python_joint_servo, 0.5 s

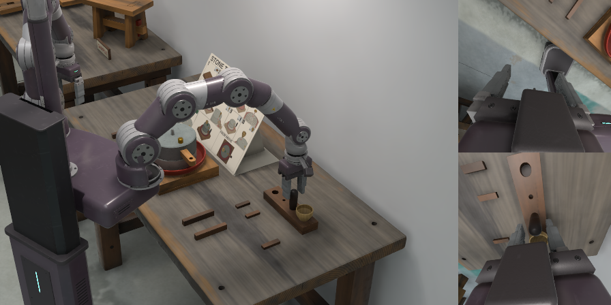R joints 34 45 28 65 0 40 -101, 460 -455 96, 1 0 -100, 92 -39 1, 46. L joints 35 1 26 117 0 36 -35, 302 357 244, 0 0 -100, 0 -100 0, 94. Torso joints 757. Base. Camera -1076 -1313 1395, 68 49 -55, 59 -81 0
right.servo_j([0.590, 0.793, 0.496, 1.142, 0.004, 0.703, -1.766])
right.gripper.move(0.046)
left.servo_j([0.611, 0.014, 0.458, 2.034, -0.001, 0.637, -0.614])
left.gripper.move(0.094)
torso.move(0.757)
base.move(0.000, 0.000, 0.000)

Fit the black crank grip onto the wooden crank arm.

right.servo_j([0.588, 0.904, 0.510, 1.084, 0.004, 0.632, -1.765])
